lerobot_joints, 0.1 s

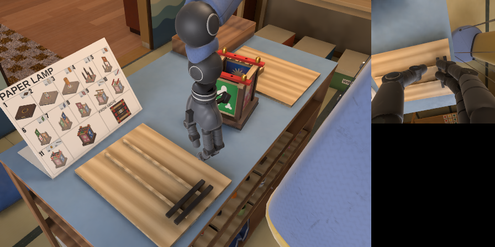R joints 89 15 -116 124 -69 -15 19, 484 18 159, 0 -1 -100, -100 4 0, 19, tips 0 -26 177, 15 15 178, -15 16 178. Torso joints 919. Base. Camera 29 404 797, 60 -43 -68, -58 -81 0
{"j1.pos": 88.9, "j2.pos": 14.8, "j3.pos": -116.2, "j4.pos": 124.3, "j5.pos": -68.9, "j6.pos": -15.5, "j7.pos": 19.4, "grip.pos": 12, "thumb_x.pos": 0.0, "thumb_y.pos": -25.5, "thumb_z.pos": 176.9, "index_x.pos": 15.2, "index_y.pos": 15.4, "index_z.pos": 178.3, "middle_x.pos": -15.2, "middle_y.pos": 15.7, "middle_z.pos": 178.2, "t1.pos": 919.4, "forward.pos": 0.0, "left.pos": 0.0, "turn_left.pos": 0.0}

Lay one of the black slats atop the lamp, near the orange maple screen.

{"j1.pos": 86.3, "j2.pos": 9.8, "j3.pos": -117.1, "j4.pos": 121.7, "j5.pos": -68.1, "j6.pos": -17.8, "j7.pos": 15.1, "grip.pos": 4, "thumb_x.pos": 0.0, "thumb_y.pos": -18.1, "thumb_z.pos": 176.3, "index_x.pos": 15.2, "index_y.pos": 13.1, "index_z.pos": 178.3, "middle_x.pos": -15.2, "middle_y.pos": 12.9, "middle_z.pos": 178.2, "t1.pos": 919.6, "forward.pos": 0.0, "left.pos": 0.0, "turn_left.pos": 0.0}
